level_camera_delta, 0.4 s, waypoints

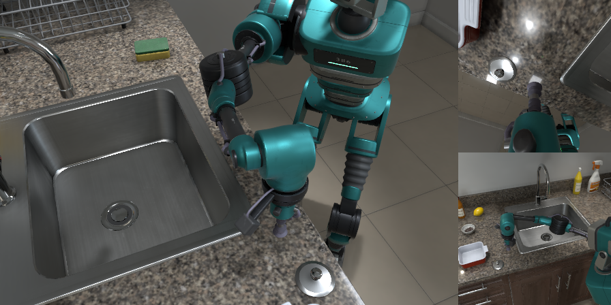R 73 608 404, 0 100 -7, -89 3 46, 40. Camera 1585, -2 72 70, 100 2 0

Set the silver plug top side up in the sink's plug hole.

R557524481499500499500
